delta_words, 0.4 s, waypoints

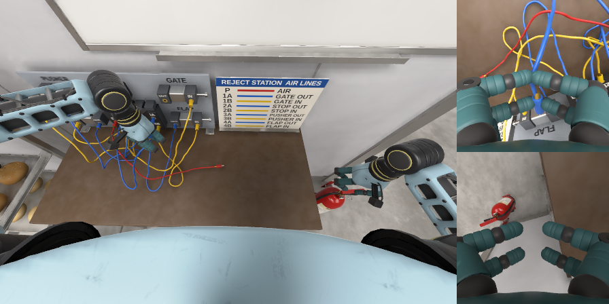R 391 545 163, 0 100 0, -95 0 31, 20, tips 19 -18 109, 19 18 109, -19 18 109, -19 -18 109. L -253 479 283, 0 100 0, -87 0 49, 0, tips 19 5 107, 19 -7 109, -19 -5 108, -19 17 105. Base. Head 1 62. Camera 676, 0 88 47, 100 0 0

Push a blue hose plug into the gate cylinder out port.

R away 1 open 1t500499499i500500500m500500500r500500500 L right 30 up 13 away 91 tipaway 1 ccw 22t500489490i500517483m500515485r500485490
